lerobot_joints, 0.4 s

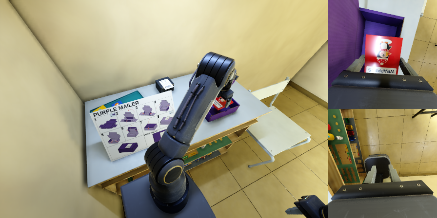R joints -28 28 -14 110 -17 49 27, 413 -124 162, 0 1 -100, 0 -100 -1, 36. L joints 7 41 -28 74 8 47 -28, 570 446 134, 23 1 -97, 8 -100 0, 98. Torso joints 572. Base. Head 66 50. Camera 4 71 741, 26 58 -77, 91 -41 0
{"right_j1.pos": -28.2, "right_j2.pos": 27.9, "right_j3.pos": -14.1, "right_j4.pos": 110.1, "right_j5.pos": -16.6, "right_j6.pos": 49.1, "right_j7.pos": 26.9, "right_grip.pos": 33, "left_j1.pos": 7.4, "left_j2.pos": 41.0, "left_j3.pos": -28.3, "left_j4.pos": 74.0, "left_j5.pos": 8.3, "left_j6.pos": 46.6, "left_j7.pos": -28.5, "left_grip.pos": 89, "t1.pos": 572.1, "forward.pos": 0.0, "left.pos": 0.0, "turn_left.pos": 0.0, "pan.pos": 66.0, "tilt.pos": 50.4}

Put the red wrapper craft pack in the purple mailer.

{"right_j1.pos": -28.2, "right_j2.pos": 27.8, "right_j3.pos": -14.1, "right_j4.pos": 110.2, "right_j5.pos": -16.6, "right_j6.pos": 49.2, "right_j7.pos": 26.9, "right_grip.pos": 33, "left_j1.pos": 13.4, "left_j2.pos": 48.0, "left_j3.pos": -24.1, "left_j4.pos": 63.9, "left_j5.pos": 9.7, "left_j6.pos": 49.1, "left_j7.pos": -35.2, "left_grip.pos": 85, "t1.pos": 572.1, "forward.pos": 0.2, "left.pos": -0.2, "turn_left.pos": 0.0, "pan.pos": 65.9, "tilt.pos": 50.4}
